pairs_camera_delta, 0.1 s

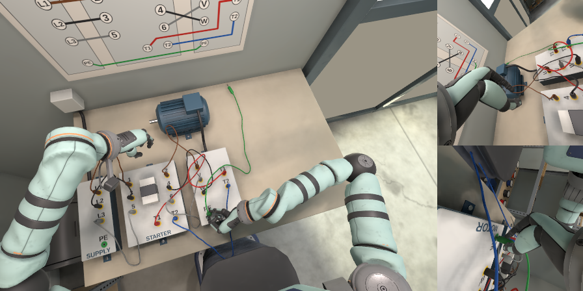R -24 218 665, -69 -16 70, -49 82 -30, 2, tips 5 29 104, 13 50 106, 5 38 53. L -201 11 571, -6 33 94, -67 69 -28, 10, tips 13 -23 104, 13 -55 106, 6 -37 62. Base. Camera 781, 6 -33 -94

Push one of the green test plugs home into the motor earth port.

R: position x=-1 y=-1 z=+2 rotation rx=+0.3 ry=+0.2 rz=+0.0 grip=+1 thumb thumb_x=+1 thumb_y=-1 thumb_z=-1 index index_x=+0 index_y=+2 index_z=-1 middle middle_x=+0 middle_y=+0 middle_z=+0 | L: position x=+0 y=+0 z=+0 grip=-1 thumb thumb_x=+0 thumb_y=+0 thumb_z=+0 index index_x=+0 index_y=+0 index_z=+0 middle middle_x=+0 middle_y=+0 middle_z=+0 | base forward=+0 left=+0 turn_left=+0.0
